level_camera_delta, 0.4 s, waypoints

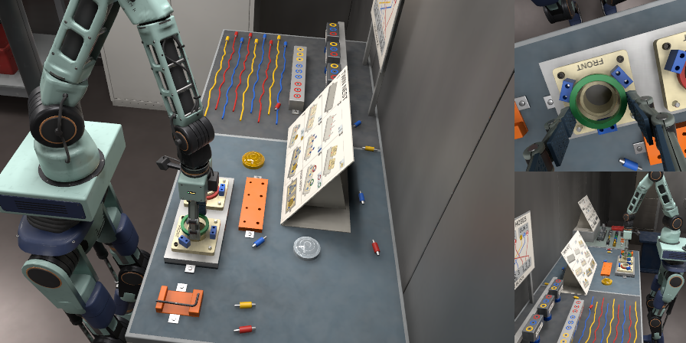R -107 909 747, -1 100 0, 10 0 99, 70. Base. Camera 1001, 3 70 71, 100 -4 0

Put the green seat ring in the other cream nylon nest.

R502507499499499500485 B500500500
